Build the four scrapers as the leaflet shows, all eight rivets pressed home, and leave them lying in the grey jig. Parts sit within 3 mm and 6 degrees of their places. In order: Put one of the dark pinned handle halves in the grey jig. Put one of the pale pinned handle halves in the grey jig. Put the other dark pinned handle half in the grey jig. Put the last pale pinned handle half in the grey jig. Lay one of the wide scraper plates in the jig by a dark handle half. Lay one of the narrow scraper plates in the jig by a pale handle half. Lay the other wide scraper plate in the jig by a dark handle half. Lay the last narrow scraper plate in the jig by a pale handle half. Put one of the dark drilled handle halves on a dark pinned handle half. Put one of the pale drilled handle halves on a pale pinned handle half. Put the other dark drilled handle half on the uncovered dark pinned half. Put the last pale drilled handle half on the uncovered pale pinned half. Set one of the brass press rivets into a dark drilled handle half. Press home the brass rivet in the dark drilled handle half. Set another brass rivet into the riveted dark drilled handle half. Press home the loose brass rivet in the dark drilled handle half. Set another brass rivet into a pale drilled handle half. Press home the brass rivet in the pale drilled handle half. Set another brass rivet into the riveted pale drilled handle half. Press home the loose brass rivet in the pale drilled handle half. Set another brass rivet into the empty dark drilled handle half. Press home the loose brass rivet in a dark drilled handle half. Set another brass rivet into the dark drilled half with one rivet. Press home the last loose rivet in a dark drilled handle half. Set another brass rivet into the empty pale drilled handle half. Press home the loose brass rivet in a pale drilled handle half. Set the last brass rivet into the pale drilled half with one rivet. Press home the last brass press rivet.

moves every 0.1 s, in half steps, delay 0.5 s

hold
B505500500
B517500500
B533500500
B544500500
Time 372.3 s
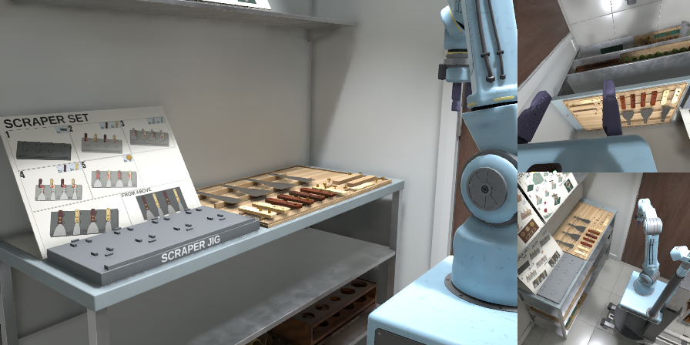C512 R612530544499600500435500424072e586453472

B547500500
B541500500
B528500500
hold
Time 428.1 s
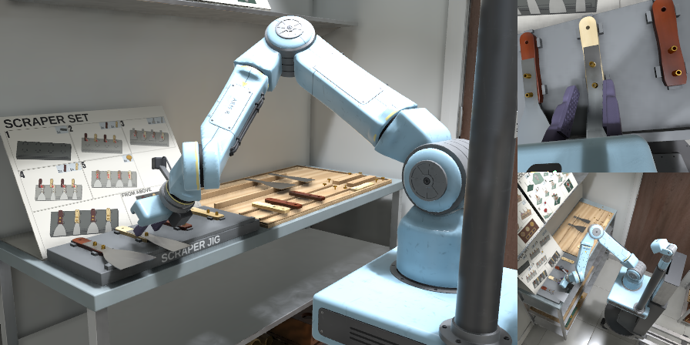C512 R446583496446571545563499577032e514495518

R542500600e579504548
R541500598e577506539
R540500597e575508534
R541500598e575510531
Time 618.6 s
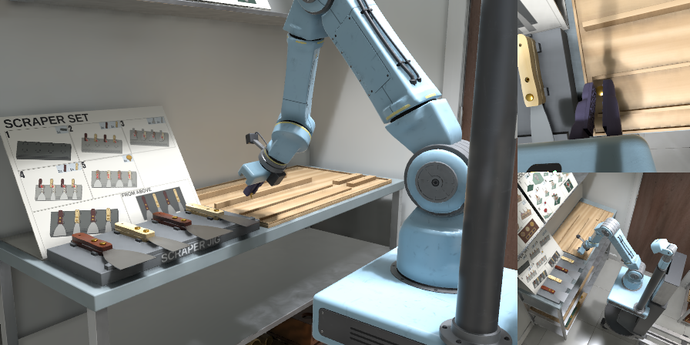C512 R492580552451577541563499578010e528469496

R484496483
hold
R500500500
hold
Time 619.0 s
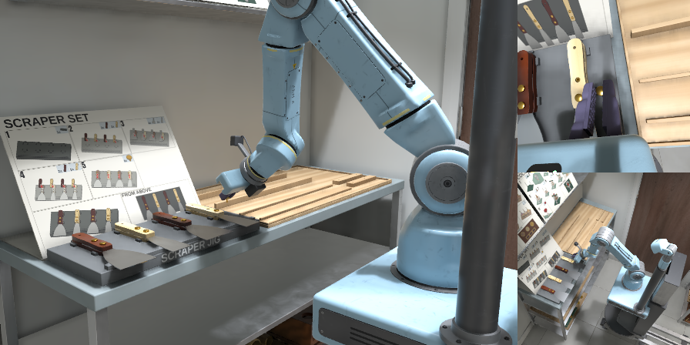C512 R478579538440562550564500577010e516472483

hold
R491506506
R482512515
R479516515
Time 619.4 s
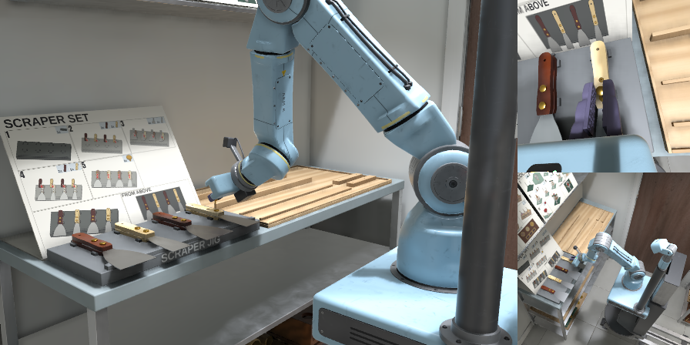C512 R474578533437556553564500577010e512474477

R481514512
R489510507
R495506504
R500504500
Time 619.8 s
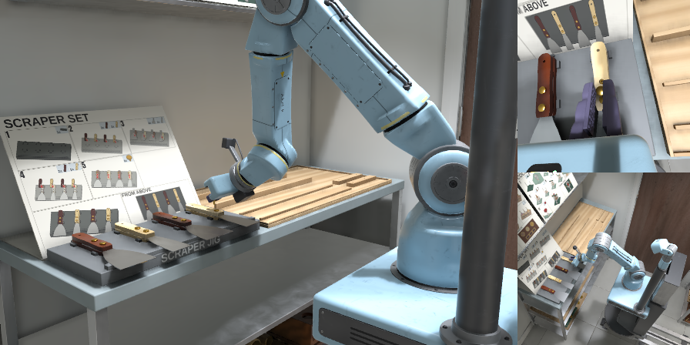C512 R472579534437556553564500577010e511474477

R500506500
R500506500
R502506501
hold
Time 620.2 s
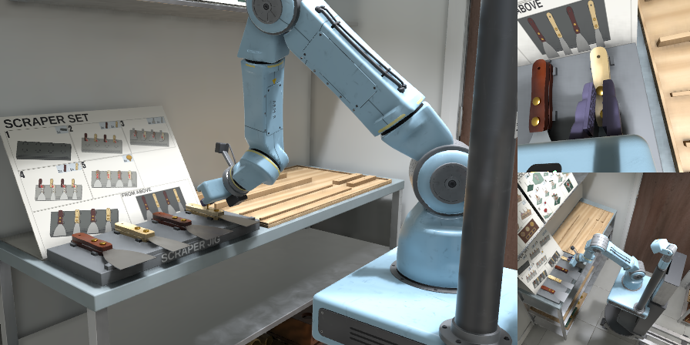C512 R469581537437556553564500577010e508478479

hold
hold
R500500500502500501511
hold
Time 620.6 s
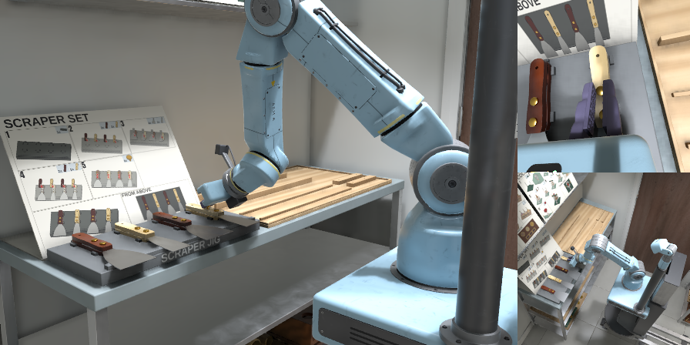C512 R469583537437556553564500577010e507479479

hold
hold
hold
R502500504
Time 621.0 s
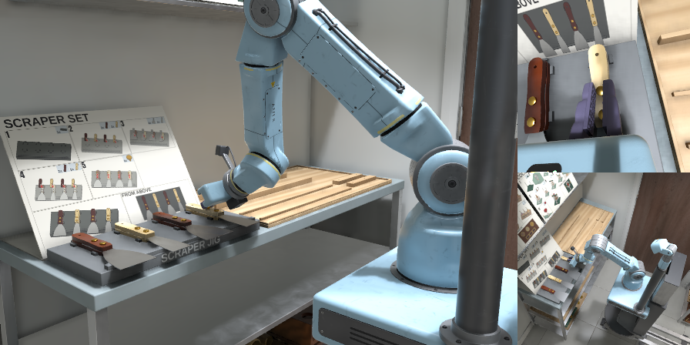C512 R469583537437556553564500577010e507479480

R504494505
R504486505
R498486496
R489496484
R486506480
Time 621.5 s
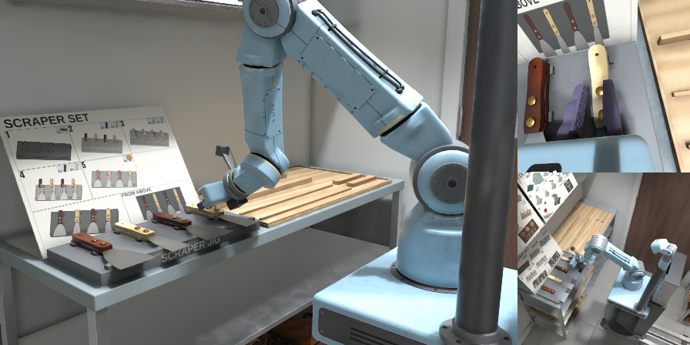C512 R469583537436555554564500577021e506479479

R492514490
R495520501
R495524504
R495528504498500499500
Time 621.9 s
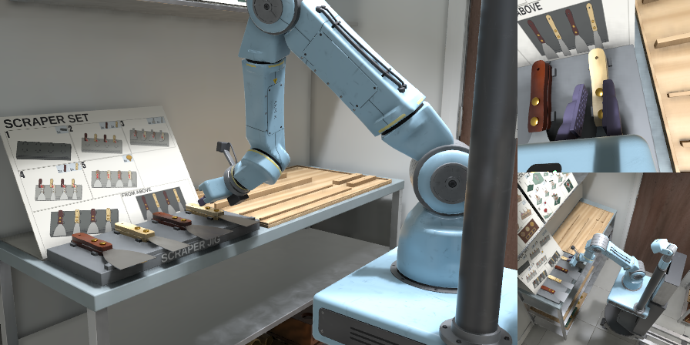C512 R469581537436555554564500576021e508478479

hold
hold
R497510501
R499492495496500495540
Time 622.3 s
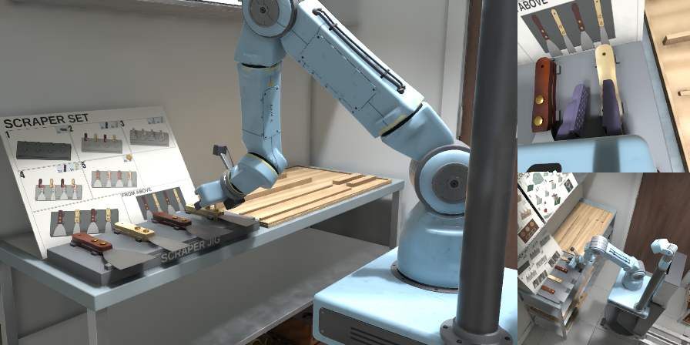C512 R468582535436555554564500577021e506479477

R491470476494500494540
R481452454492500493540
R474446435492500490540e551448439
R468448425491502488500e550454432
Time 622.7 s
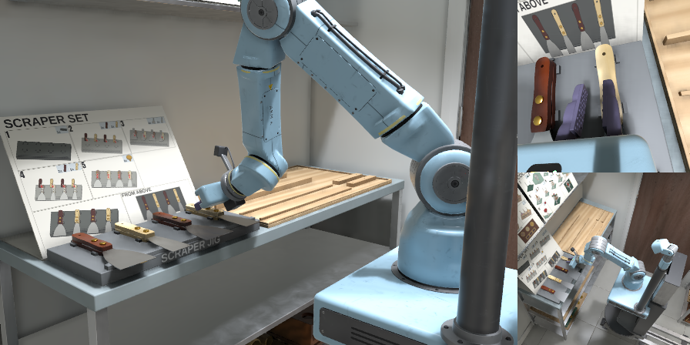C512 R468583535436554554564500576021e505480477

R467448419489502487500
R467452419491500488500
R473460432492500490500
R479468450492500493500e518492439
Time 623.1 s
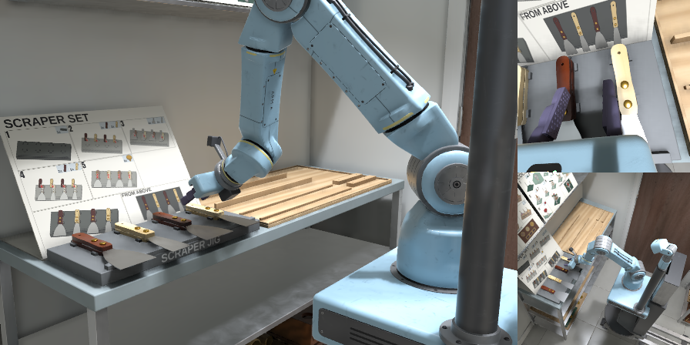C512 R465576528438559552564500577052e511474471

R488482474e508500460
R496496491e501502487
Re498500499
hold
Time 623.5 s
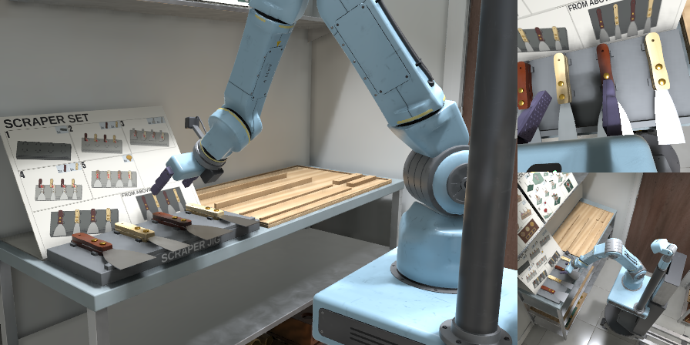C512 R458565511444568548565500576072e521465456

hold
hold
hold
hold
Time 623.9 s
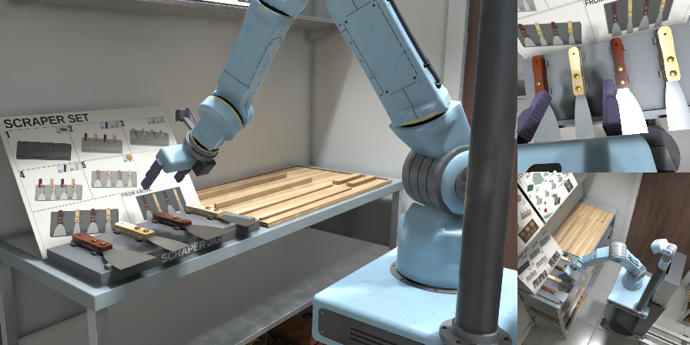C512 R456562506446571546565500576072e524464447

hold
hold
hold
hold
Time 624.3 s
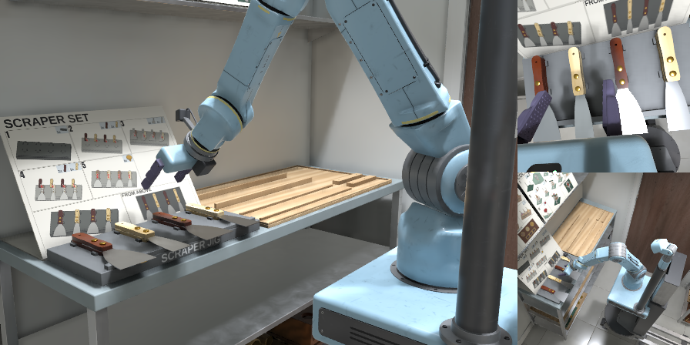C512 R456562506446570546565500576072e524464447

hold
hold
hold
hold
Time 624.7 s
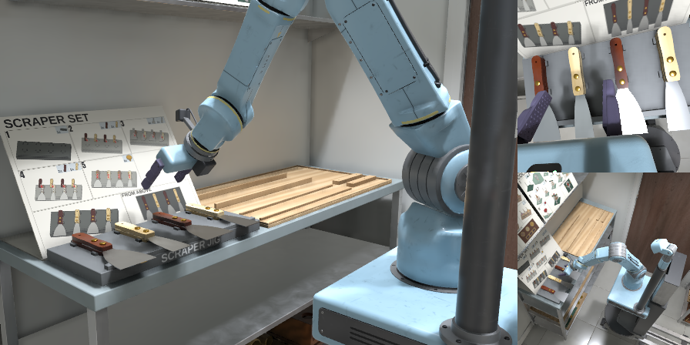C512 R456562506446570546565500576072e524464447

done
